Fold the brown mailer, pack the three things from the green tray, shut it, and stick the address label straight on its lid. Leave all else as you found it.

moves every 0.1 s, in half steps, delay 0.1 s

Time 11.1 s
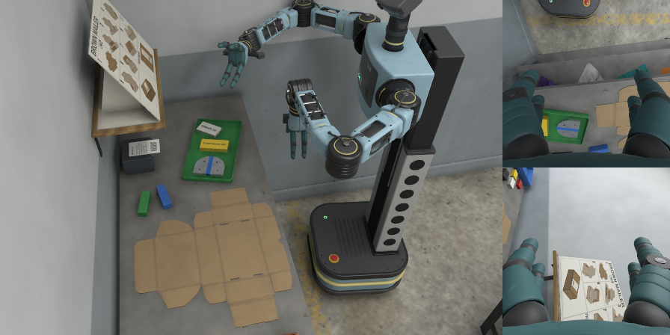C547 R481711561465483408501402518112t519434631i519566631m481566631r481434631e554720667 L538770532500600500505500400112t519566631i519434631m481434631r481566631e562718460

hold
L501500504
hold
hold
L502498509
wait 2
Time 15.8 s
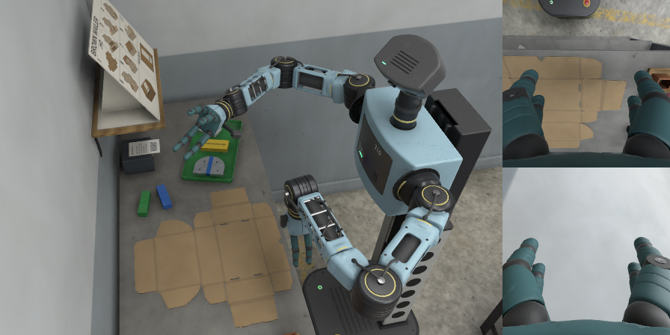C547 R459694461446481418543410493112t519434631i519566631m481566631r481434631e529723568 L530770428500600500519500402112t519566631i519434631m481434631r481566631e564718359

R470628662603568501500e558520561
R504700671620546471500e570512569
R549750668615518438500e580504571
R598770655596494413500e581498565
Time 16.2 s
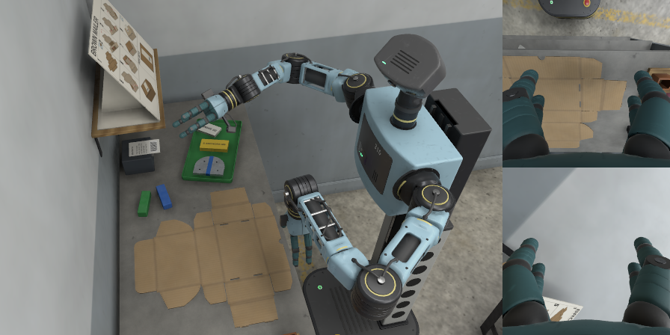C547 R454715489420521444530432433112t519434631i519566631m481566631r481434631e538726578 L530770428500600500519500402112t519566631i519434631m481434631r481566631e564718359

R644756635575476399500e585496559
R674716612556464399500e578488549
R690664590542456404500e568480539
R687616571525452413500
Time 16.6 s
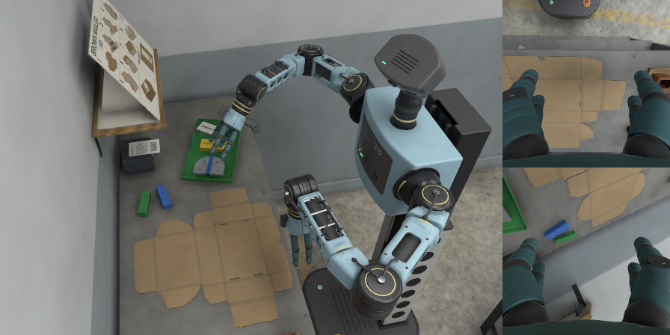C547 R480760513459581458510458410112t519434631i519566631m481566631r481434631e556724591 L530770428500600500519500402112t519566631i519434631m481434631r481566631e564718359

R670574554514454425500
R640542538506462439500
R605522524501472455500
R567510514499482472500
